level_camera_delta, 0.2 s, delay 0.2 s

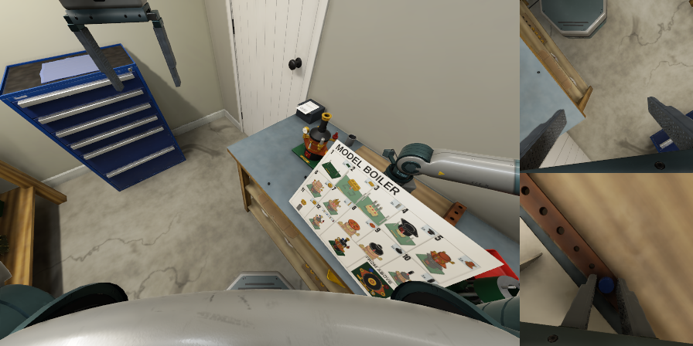R 425 619 313, 0 100 0, 98 0 -20, 32. L -278 212 437, 0 100 0, -99 0 -16, 128. Base. Camera 654, 0 80 59, 100 0 0

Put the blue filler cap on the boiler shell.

R499500499500500500490 B500500500
